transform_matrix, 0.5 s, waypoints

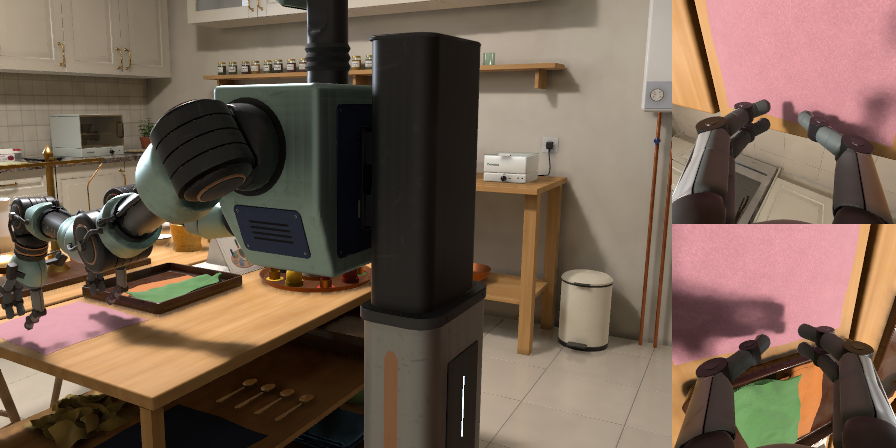R 746 -106 809, 37 2 -93, 93 0 37, 30, tips 0 -24 146, 12 23 146, -12 23 147. L 747 92 808, 37 -2 -93, -93 1 -37, 30, tips 0 24 145, 12 -23 147, -12 -23 147. Base. Camera -483 797 1226, 54 -82 -18, -84 -55 0
right matrix: -0.004 0.928 0.374 0.746 1.000 -0.005 0.023 -0.106 0.023 0.374 -0.927 0.809; gripper: 0.030; thumb: 0.000 -0.024 0.146; index: 0.012 0.023 0.146; middle: -0.012 0.023 0.147
left matrix: -0.015 -0.931 0.366 0.747 -1.000 0.007 -0.024 0.092 0.020 -0.366 -0.930 0.808; gripper: 0.030; thumb: 0.000 0.024 0.145; index: 0.012 -0.023 0.147; middle: -0.012 -0.023 0.147
base: 0.000 0.000 0.000

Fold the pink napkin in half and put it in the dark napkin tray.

right matrix: -0.004 0.927 0.374 0.746 1.000 -0.005 0.023 -0.107 0.023 0.374 -0.927 0.787; index: 0.012 0.024 0.146
left matrix: -0.014 -0.930 0.367 0.747 -1.000 0.006 -0.025 0.091 0.021 -0.367 -0.930 0.788; thumb: 0.000 0.025 0.146
